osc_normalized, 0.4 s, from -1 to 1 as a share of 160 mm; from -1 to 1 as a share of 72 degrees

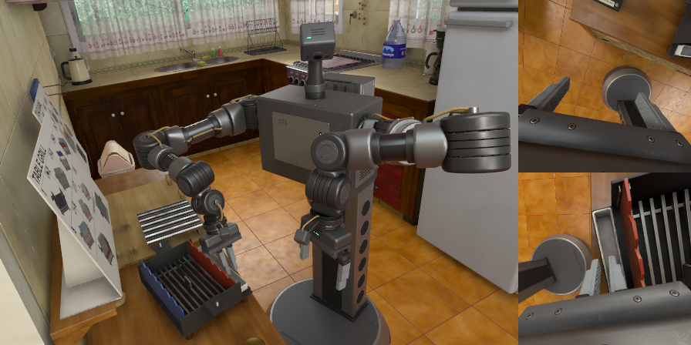R 453 -19 61, 4 34 -94, 99 -13 0, 15. L 421 279 204, 5 -4 -100, -23 -97 3, 110. Base. Camera 954 646 785, -62 -64 -45, -68 73 -8

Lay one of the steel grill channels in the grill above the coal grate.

[-0.018, -0.064, 0.193, -0.012, 0.006, -0.042, 0.49, 0.000, 0.000, 0.000, 0.000, 0.000, 0.000, -1.00, 0.000, 0.000, 0.000]
